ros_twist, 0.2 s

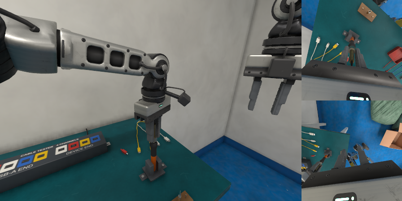R 417 -276 266, 0 0 -100, -57 -82 0, 34. L 464 -9 150, 0 0 -100, -78 63 0, 21. Base. Camera 134 0 387, 94 0 -34, 0 -100 0

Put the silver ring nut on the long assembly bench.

right_twist: {linear: {x: 0.000, y: 0.000, z: 0.000}, angular: {x: 0.00, y: 0.00, z: 0.00}}
right_gripper: {position: 0.034}
left_twist: {linear: {x: -0.001, y: 0.002, z: 0.001}, angular: {x: 0.00, y: 0.00, z: 1.96}}
left_gripper: {position: 0.000}
cmd_vel: {linear: {x: 0.000, y: 0.000}, angular: {z: 0.00}}
